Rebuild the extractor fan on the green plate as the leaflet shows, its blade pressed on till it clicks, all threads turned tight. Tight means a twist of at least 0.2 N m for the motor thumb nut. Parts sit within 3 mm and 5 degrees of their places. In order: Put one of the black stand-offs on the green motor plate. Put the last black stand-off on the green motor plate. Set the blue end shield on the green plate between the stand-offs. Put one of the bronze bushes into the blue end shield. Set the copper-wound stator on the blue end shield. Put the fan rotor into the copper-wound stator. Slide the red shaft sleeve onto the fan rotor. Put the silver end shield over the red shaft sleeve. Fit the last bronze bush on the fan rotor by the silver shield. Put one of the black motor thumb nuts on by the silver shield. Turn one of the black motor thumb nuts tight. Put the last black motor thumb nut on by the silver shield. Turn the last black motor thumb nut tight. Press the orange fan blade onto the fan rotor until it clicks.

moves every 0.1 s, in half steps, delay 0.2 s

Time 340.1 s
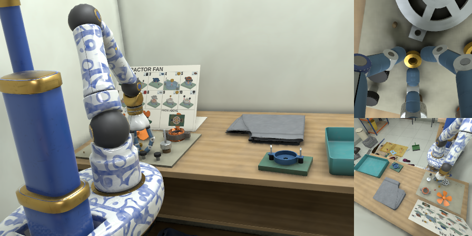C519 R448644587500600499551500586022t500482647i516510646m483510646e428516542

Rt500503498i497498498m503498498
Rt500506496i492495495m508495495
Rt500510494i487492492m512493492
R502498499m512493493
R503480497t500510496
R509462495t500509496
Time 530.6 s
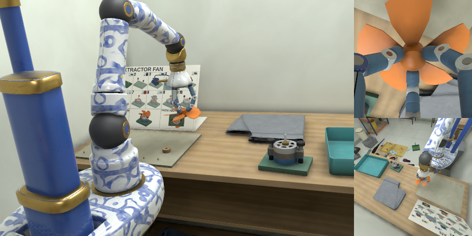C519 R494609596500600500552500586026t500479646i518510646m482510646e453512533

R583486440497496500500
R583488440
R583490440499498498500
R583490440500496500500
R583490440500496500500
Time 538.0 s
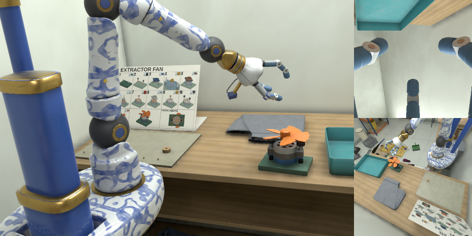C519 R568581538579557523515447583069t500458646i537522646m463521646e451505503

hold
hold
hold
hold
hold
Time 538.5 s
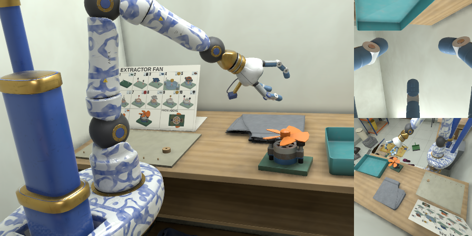C519 R569581538579557523515447583069t500458646i537522646m463521646e451505503

hold
hold
hold
hold
hold
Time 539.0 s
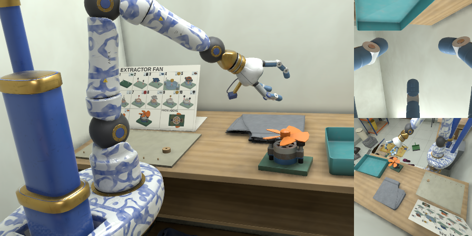C519 R569581538579558523515447583069t500458646i537522646m463521646e451505503

done
